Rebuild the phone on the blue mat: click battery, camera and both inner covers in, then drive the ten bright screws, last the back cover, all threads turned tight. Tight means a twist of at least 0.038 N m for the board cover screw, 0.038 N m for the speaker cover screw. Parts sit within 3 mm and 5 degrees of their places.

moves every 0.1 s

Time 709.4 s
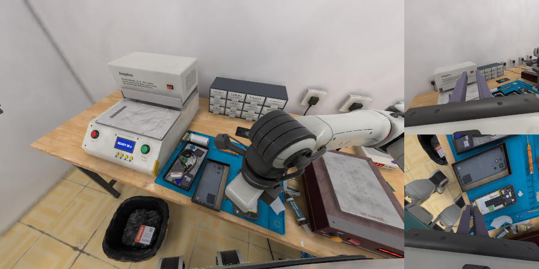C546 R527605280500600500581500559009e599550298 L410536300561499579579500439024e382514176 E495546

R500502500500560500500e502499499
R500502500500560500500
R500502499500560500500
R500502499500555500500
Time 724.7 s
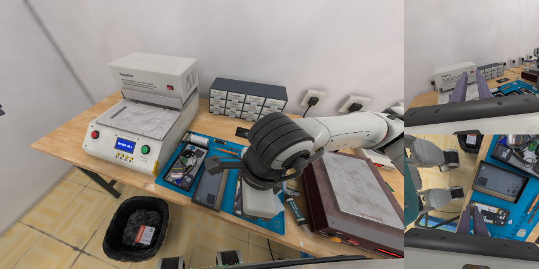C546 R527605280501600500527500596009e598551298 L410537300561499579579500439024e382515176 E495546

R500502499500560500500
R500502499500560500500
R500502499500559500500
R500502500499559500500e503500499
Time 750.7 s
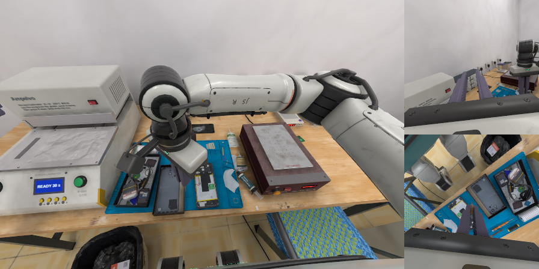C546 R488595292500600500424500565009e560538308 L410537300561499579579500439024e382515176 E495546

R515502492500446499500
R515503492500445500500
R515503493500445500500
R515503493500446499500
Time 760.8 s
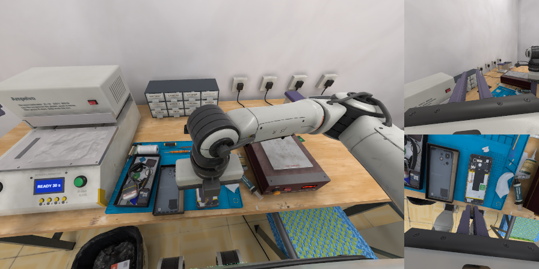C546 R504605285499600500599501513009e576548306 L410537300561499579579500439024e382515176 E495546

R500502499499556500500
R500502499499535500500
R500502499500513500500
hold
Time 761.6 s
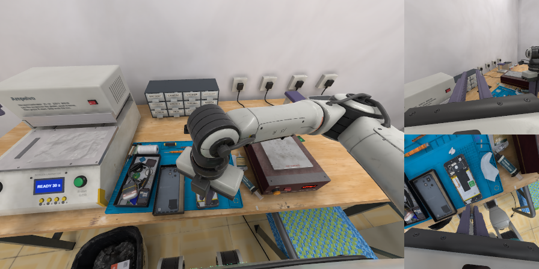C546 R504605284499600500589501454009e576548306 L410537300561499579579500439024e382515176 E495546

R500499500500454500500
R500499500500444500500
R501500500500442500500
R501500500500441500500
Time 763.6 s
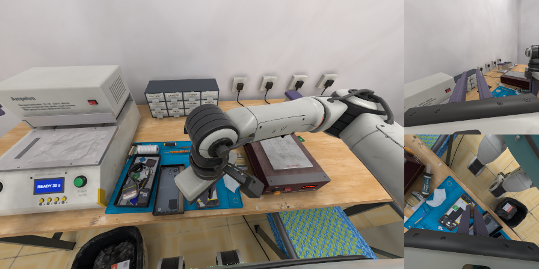C546 R503605285499600500433500426009e575546306 L410537300561499579579500439024e382515176 E495546

R500500500500446500500
R501502499501466500500
R501503499501492500500
R500502500500523500500
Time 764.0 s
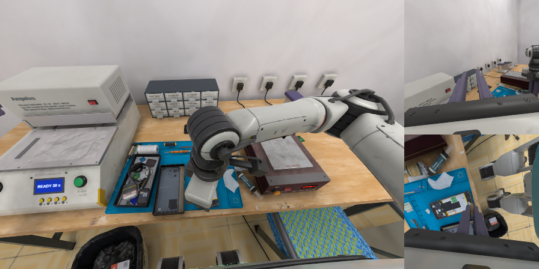C546 R504605284499600501461501408009e576546306 L410537300561499579579500439024e382515176 E495546

R500502500499547500500
R500502500499557500500
R501502500500559500500
R501502500500560500500
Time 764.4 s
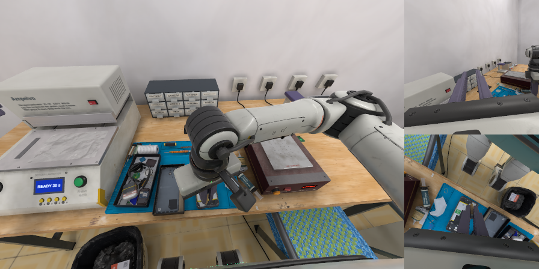C546 R504605285500600501410500457009e575547306 L410537300561499579579500439024e382515176 E495546

R501502500500560500500
R500502500499560500500
R500502500499560500500e500499500
R500502500500560500500
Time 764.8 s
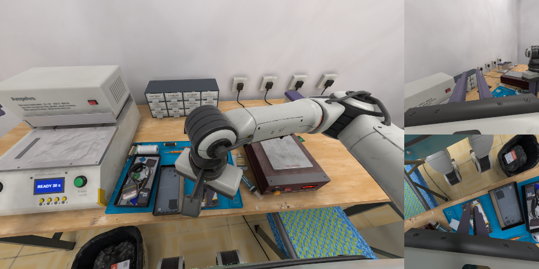C546 R504605285501600500415500553009e575547306 L410537300561499579579500439024e382515176 E495546

R500502500500560500500
R501502500500559500500
R501502500500559500500
R500502500500560500500
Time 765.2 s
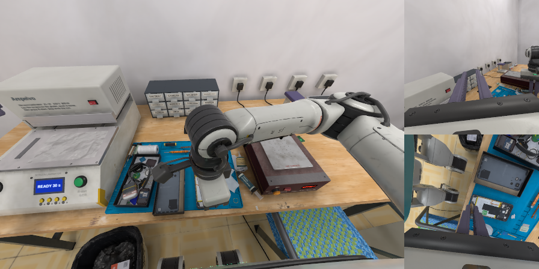C546 R504605285501600500488500599009e575548306 L410537300561499579579500439024e382515176 E495546

R500502500500560500500
R500502499500560500500
R500502499500560500500
R500502500500560500500
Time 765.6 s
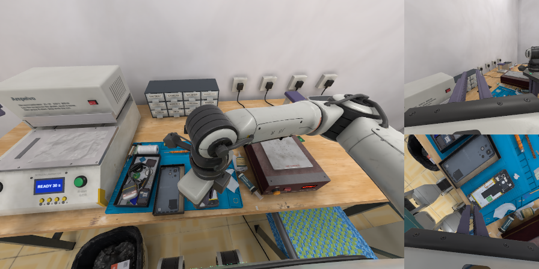C546 R504605284500600500570500572009e575549306 L410537300561499579579500439024e382515176 E495546

R500502500499560500500
R500502500500559500500
R500502500500559500500
R500502500500560500500
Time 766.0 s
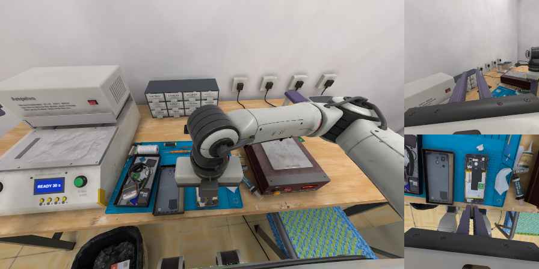C546 R504605284499600500600501491009e575550306 L410537300561499579579500439024e382515176 E495546

R500502500500556500500
R500502500500535500500
R500502500499513500500
hold
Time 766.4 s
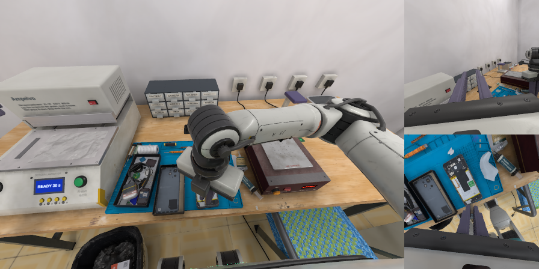C546 R504605285499600500587501452009e576551306 L410537300561499579579500439024e382515176 E495546

hold
R500500500
R500499500500497500500
R499499500500476500500
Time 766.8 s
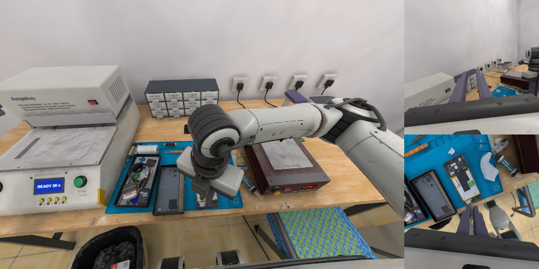C546 R504605284499600500588501453009e576551306 L410537300561499579579500439024e382515176 E495546

R500499500500454500500
R500500500500444500500
R500500500500442500500
R500500500500441500500
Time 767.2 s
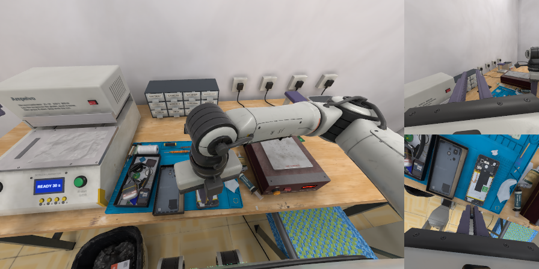C546 R504605284500600499592501540009e575550306 L410537300561499579579500439024e382515176 E495546

R501500500500441500500
R501500500500442500500
R500500500500442500500
R500500501500441500500
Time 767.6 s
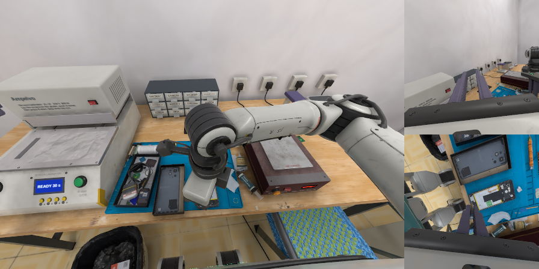C546 R504605284501600499537500593009e575549306 L410537300561499579579500439024e382515176 E495546

R500500501500441500500
R500500500500442500500
R500500500500442500500
R500499500500442500500
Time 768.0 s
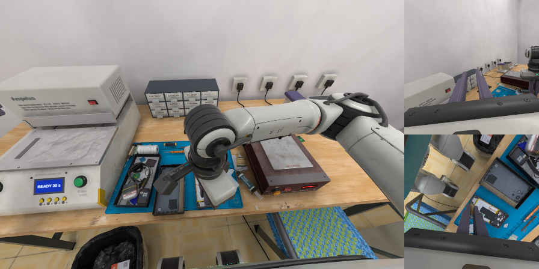C546 R504605285501600500451500587009e574548306 L410537300561499579579500439024e382515176 E495546

R500499500500442500500
R499500500500441500500
R499500501500441500500
R500500500500442500500
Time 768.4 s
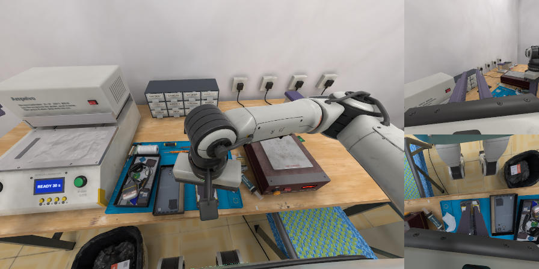C546 R504605285500600501400500506009e575547306 L410537300561499579579500439024e382515176 E495546

R500500500500442500500
R499500500500442500500
R499500500500442499500
R500500500500441499500
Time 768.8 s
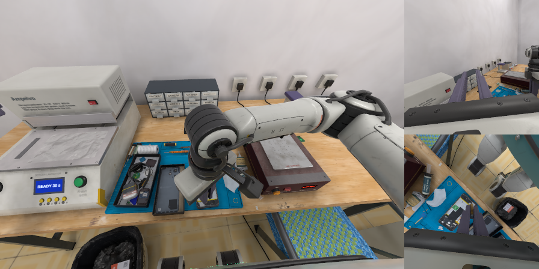C546 R503605285500600501425500434009e575547306 L410537300561499579579500439024e382515176 E495546

R500501500500445500500
R501502499500466500500
R501503499500493500500
R501502500500523500500
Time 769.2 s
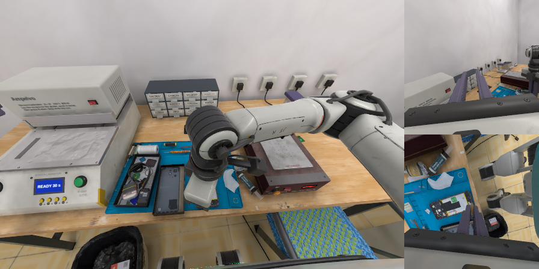C546 R504605285500600501461501408009e575547306 L410537300561499579579500439024e382515176 E495546

R501502500500547500500
R501502500500557500500
R501502500500559500500
R501502500500560500500
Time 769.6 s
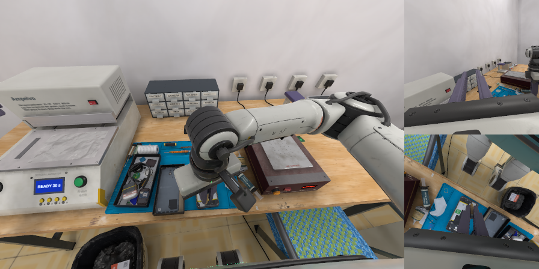C546 R504605285500600501406500467009e575548306 L410537300561499579579500439024e382515176 E495546

R501502500499560500500
R501502500499560500500
R501502500499560499500
R500502500500560499500
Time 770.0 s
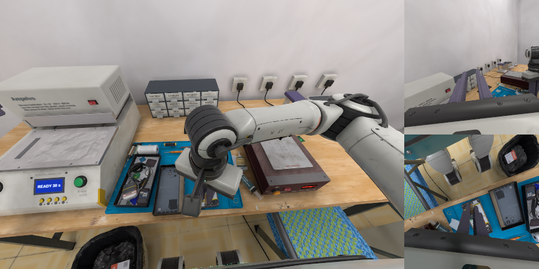C546 R504605285501600500415501553009e575549306 L410537300561499579579500439024e382515176 E495546

R500502500500560500500
R500502500500559500500
R501502500500559500500
R500502499500560500500
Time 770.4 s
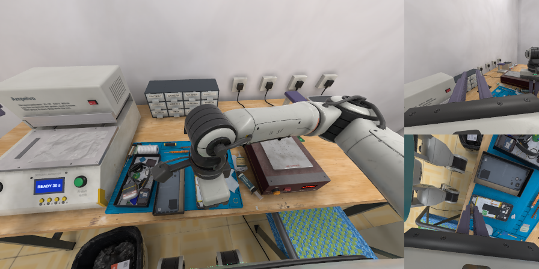C546 R504605285501600499488501599009e575550306 L410537300561499579579500439024e382515176 E495546

R500502499500560500500
R500502499500560500500
R500502500500560500500
R500502500500560500500e501494500
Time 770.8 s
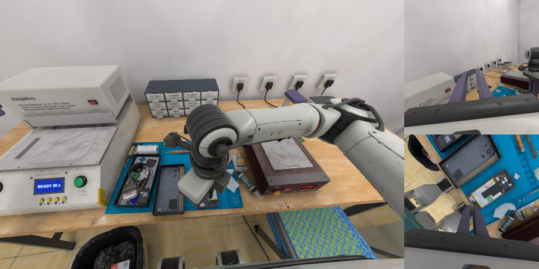C546 R504605284500600499570501572009e575551306 L410537300561499579579500439024e382515176 E495546

R500502500500560500500e502485501
R500502500500559500500
R500502500500559500500
R500502500500560500500
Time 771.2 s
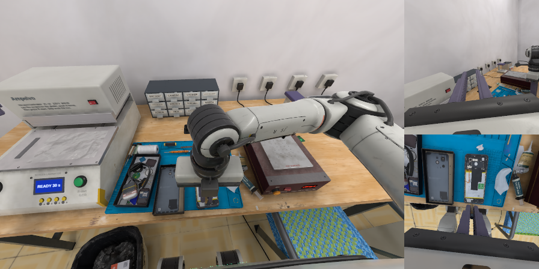C546 R504605284499600500600501491009e576547306 L410537300561499579579500439024e382515176 E495546

R500502500500556500500
R500502500499535500500
R500502500499513500500
hold
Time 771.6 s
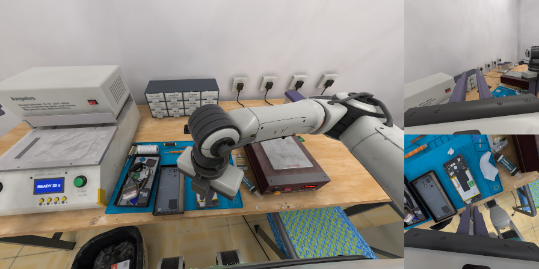C546 R504605284499600500588501452009e576548306 L410537300561499579579500439024e382515176 E495546

hold
R500500500
R500499500500497499500
R499499500500476500500
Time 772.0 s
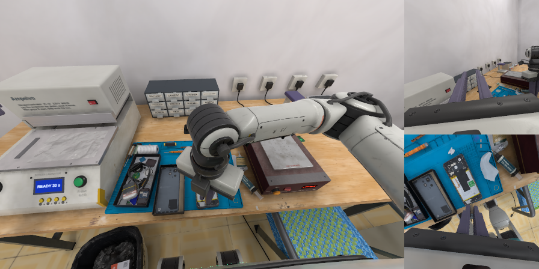C546 R504605284499600499591500458009e576548306 L410537300561499579579500439024e382515176 E495546

R500499500500453500500
R500500500500444500500
R500500500500442500500
R500500500500442500500
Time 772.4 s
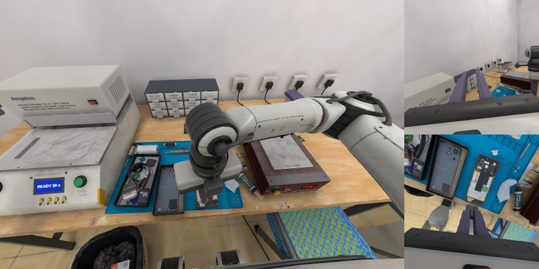C546 R504605284500600499592500540009e575547306 L410537300561499579579500439024e382515176 E495546

R501500501500442500500
R501500501500441501500
R500500500500441501500
R500500500500442500500
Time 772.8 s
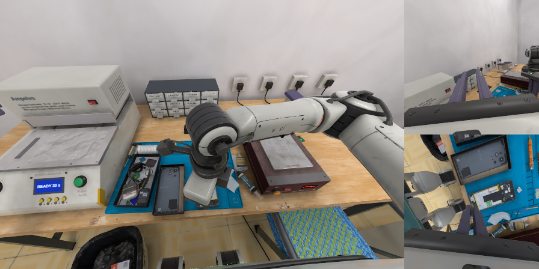C546 R504605284500600499526501596009e575547306 L410537300561499579579500439024e382515176 E495546

R500500500500442500500
R500500501500442500500e499496500
R500500501500441500500
R500500500500441500500
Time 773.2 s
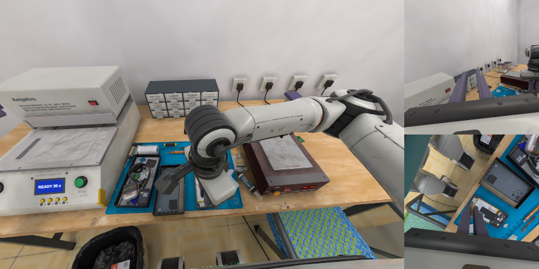C546 R504606285501600500442501581009e575546306 L410537300561499579579500439024e382515176 E495546

R500500500500442500500
R499500500500442500500
R499500500500442500500
R500500500500442500500
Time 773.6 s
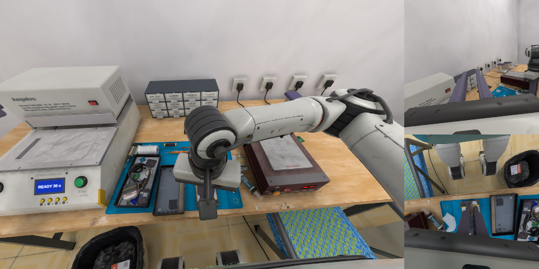C546 R504606285500600501400500506009e575546306 L410537300561499579579500439024e382515176 E495546

R500500500500441500500
R500500500500441500500
R500500500500442500500
R499500499500442500500
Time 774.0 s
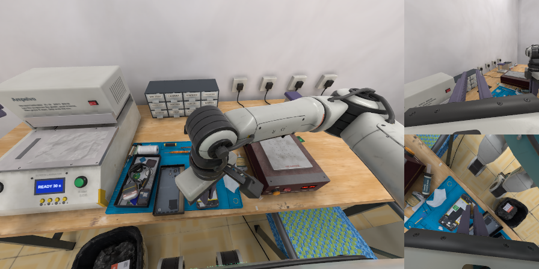C546 R504606285500600501425500434009e575546306 L410537300561499579579500439024e382515176 E495546

R499500499500446500500
R500501499500466500500
R501503500500492500500
R501503500500523500500
